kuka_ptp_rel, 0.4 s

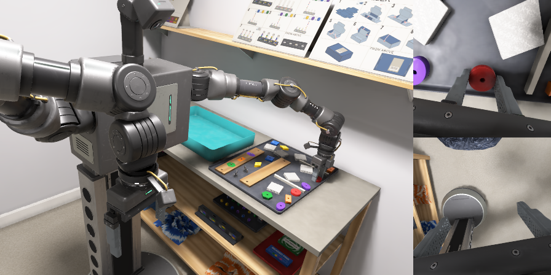R joints 134 38 -118 128 -69 27 169, 420 -260 300, 0 0 -100, 13 -99 0, 110. L joints 87 59 -126 47 -59 24 74, 472 698 18, 0 0 -100, 20 98 0, 41. Torso joints 739. Base. Camera 779 -526 733, -56 70 -44, 75 66 9

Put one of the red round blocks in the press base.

R: PTP_REL {A1 0.13, A2 0.01, A3 0.11, A4 0.27, A5 0.02, A6 0.03, A7 0.29}
L: PTP_REL {A1 8.44, A2 7.48, A3 1.18, A4 11.04, A5 -6.33, A6 -6.77, A7 -0.83}
L: GRIP(34.7)
